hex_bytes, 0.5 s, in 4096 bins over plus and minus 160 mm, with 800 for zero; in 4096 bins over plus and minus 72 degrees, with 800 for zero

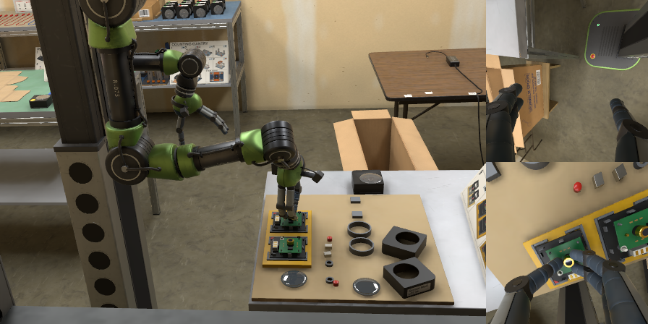R 72 775 1247, 0 100 -1, -40 -1 -92, 10, tips 0 -14 145, 12 13 146, -12 13 146. L -171 732 1646, 33 94 -4, -94 34 11, 126, tips 0 75 145, 12 -74 147, -12 -74 147. Base. Camera 1762, -3 45 89, 100 6 0

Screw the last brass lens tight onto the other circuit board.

7FA8027FD8078066A0FFF8008307DC8007E37E18007CD7E58007FB802800800800000800800800800800800800800800800800800
